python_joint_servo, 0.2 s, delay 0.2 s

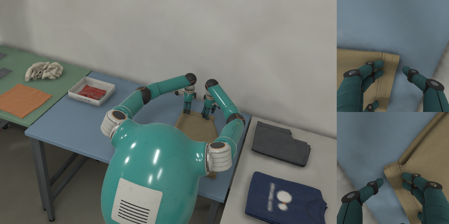R joints 103 30 -55 55 62 -90 -115, 689 -80 835, 22 -5 -98, -91 36 -22, 40, tips 0 -29 145, 12 28 147, -12 28 147. L joints 104 28 -56 52 64 -88 -128, 690 56 834, 21 0 -98, 97 16 21, 40, tips 0 29 145, 12 -27 146, -12 -28 147. Torso joints 385. Base. Camera -1018 -325 2093, 77 22 -60, 34 -94 9
right.servo_j([1.797, 0.520, -0.965, 0.960, 1.074, -1.574, -2.013])
right.gripper.move(0.040)
right.move_thumb(0.000, -0.029, 0.145)
right.move_index(0.012, 0.028, 0.147)
right.move_middle(-0.012, 0.028, 0.147)
left.servo_j([1.819, 0.483, -0.980, 0.905, 1.123, -1.527, -2.230])
left.gripper.move(0.040)
left.move_thumb(0.000, 0.029, 0.145)
left.move_index(0.012, -0.027, 0.146)
left.move_middle(-0.012, -0.028, 0.147)
torso.move(0.385)
base.move(0.000, 0.000, 0.000)

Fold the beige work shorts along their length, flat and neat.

right.servo_j([1.791, 0.510, -0.964, 0.927, 1.078, -1.558, -2.034])
right.gripper.move(0.044)
right.move_thumb(0.000, -0.031, 0.145)
right.move_index(0.012, 0.030, 0.147)
right.move_middle(-0.012, 0.030, 0.147)
left.servo_j([1.824, 0.462, -0.984, 0.854, 1.122, -1.517, -2.256])
left.gripper.move(0.044)
left.move_thumb(0.000, 0.031, 0.145)
left.move_index(0.012, -0.030, 0.146)
left.move_middle(-0.012, -0.030, 0.147)
